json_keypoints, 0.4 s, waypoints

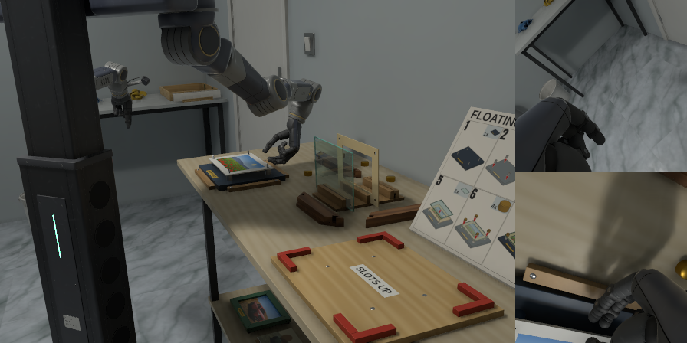R 555 -174 57, -48 76 -44, 7 -47 -88, 16, tips 15 32 124, 24 62 125, 7 64 126, -10 41 64, -22 40 58. L 665 467 112, 0 0 -100, -83 -56 0, 25, tips 15 -19 125, 15 -75 126, 6 -43 74, -10 -40 66, -22 -39 60. Base. Camera -875 -806 463, 87 41 -28, 41 -91 -5
{"right": {"points": [612.8, -265.1, 109.3, 553.5, -165.9, 72.3, 556.0, -182.7, 40.8], "thumb": [14.7, 32.0, 123.9], "index": [23.6, 61.7, 125.3], "middle": [6.7, 63.8, 125.9], "ring": [-9.8, 40.8, 63.8], "little": [-21.8, 39.7, 58.0]}, "left": {"points": [665.2, 466.6, 232.3, 646.4, 454.5, 112.3, 683.3, 479.5, 112.3], "thumb": [14.9, -19.4, 124.5], "index": [15.3, -74.6, 125.7], "middle": [6.3, -43.4, 73.9], "ring": [-9.6, -39.9, 65.9], "little": [-21.6, -38.6, 59.9]}, "base": [0.0, 0.0, 0.000]}

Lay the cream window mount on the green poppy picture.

{"right": {"points": [613.0, -267.1, 114.6, 554.0, -168.1, 76.7, 556.6, -184.6, 45.8], "thumb": [14.7, 32.1, 123.9], "index": [23.6, 61.6, 125.3], "middle": [6.7, 61.8, 124.9], "ring": [-9.8, 39.8, 66.0], "little": [-21.3, 38.7, 59.6]}, "left": {"points": [664.6, 467.2, 232.5, 645.9, 455.0, 112.5, 682.7, 480.0, 112.5], "thumb": [14.7, -19.7, 124.5], "index": [15.3, -74.5, 125.7], "middle": [6.3, -43.2, 73.6], "ring": [-9.6, -39.8, 65.9], "little": [-21.5, -38.6, 60.0]}}
